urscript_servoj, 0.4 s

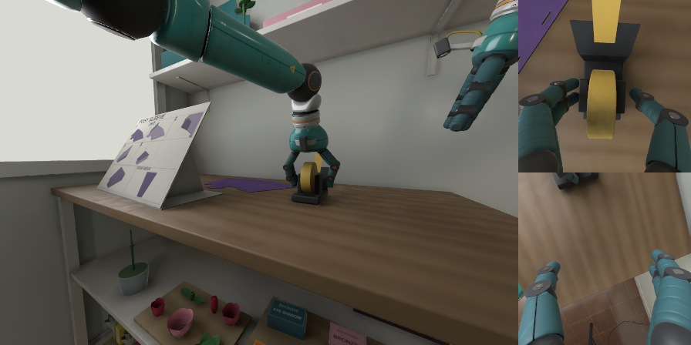R joints 143 116 -91 117 106 -85 84, 457 -397 179, 32 10 -94, 59 -80 12, 126, tips 0 -75 146, 12 74 147, -12 74 147. L joints 136 14 -94 54 -81 61 -57, 618 -195 52, 32 -24 -92, -60 -80 0, 73, tips 0 46 146, 12 -44 147, -12 -44 147. Torso joints 334. Base. Camera 181 -10 119, 99 -10 -10, -10 -99 0
servoj([2.4934, 2.0331, -1.5840, 2.0347, 1.8452, -1.4877, 1.4618]) # right
rq_move(0) # right
set_thumb([0.000, -0.075, 0.146]) # right
set_index([0.012, 0.074, 0.147]) # right
set_middle([-0.012, 0.074, 0.147]) # right
servoj([2.3659, 0.2421, -1.6490, 0.9352, -1.4062, 1.0673, -1.0006]) # left
rq_move(108) # left
set_thumb([0.000, 0.046, 0.146]) # left
set_index([0.012, -0.044, 0.147]) # left
set_middle([-0.012, -0.044, 0.147]) # left
set_torso([0.334])
set_base([0.000, 0.000, 0.0000])

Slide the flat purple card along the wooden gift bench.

servoj([2.3588, 0.2364, -1.6519, 0.9305, -1.4108, 1.0608, -0.9995]) # left
rq_move(124) # left
set_thumb([0.000, 0.040, 0.145]) # left
set_index([0.012, -0.038, 0.147]) # left
set_middle([-0.012, -0.038, 0.147]) # left
